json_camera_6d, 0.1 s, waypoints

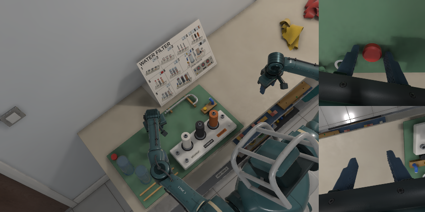R 501 -87 1486, 13 46 88, -78 60 -20, 54. L -15 120 1702, 8 36 93, -91 41 -8, 47. Base. Camera 2393, -13 -46 -88
{"right": {"position": [0.501, -0.087, 1.486], "rotation": [0.618, 0.656, -0.434, -0.775, 0.601, -0.196], "gripper": 0.054}, "left": {"position": [-0.015, 0.120, 1.702], "rotation": [0.404, 0.840, -0.361, -0.911, 0.406, -0.075], "gripper": 0.047}, "base": [0.000, 0.000, 0.000]}

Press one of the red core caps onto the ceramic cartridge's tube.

{"right": {"position": [0.501, -0.086, 1.486], "rotation": [0.615, 0.661, -0.430, -0.778, 0.596, -0.196], "gripper": 0.054}, "left": {"position": [-0.015, 0.120, 1.702], "rotation": [0.413, 0.836, -0.361, -0.907, 0.414, -0.080], "gripper": 0.007}, "base": [0.000, 0.000, 0.000]}
